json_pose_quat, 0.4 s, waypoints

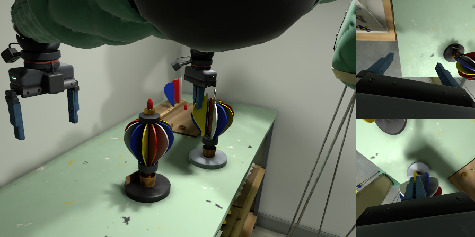R 542 112 226, 0 0 -100, 95 -32 0, 3. L 579 622 291, 0 0 -100, 0 -100 0, 110. Base. Camera 14 948 547, 55 -76 -35, -80 -60 6
{"right": {"position": [0.542, 0.112, 0.226], "rotation": [0.000, 0.814, 0.581, -0.001], "gripper": 0.003}, "left": {"position": [0.579, 0.622, 0.291], "rotation": [0.002, 1.000, -0.002, -0.002], "gripper": 0.110}, "base": [0.000, 0.000, 0.000]}

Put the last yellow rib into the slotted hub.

{"right": {"position": [0.540, 0.102, 0.222], "rotation": [0.001, 0.815, 0.580, -0.002], "gripper": 0.000}, "left": {"position": [0.578, 0.622, 0.291], "rotation": [0.001, 1.000, -0.001, -0.001]}}
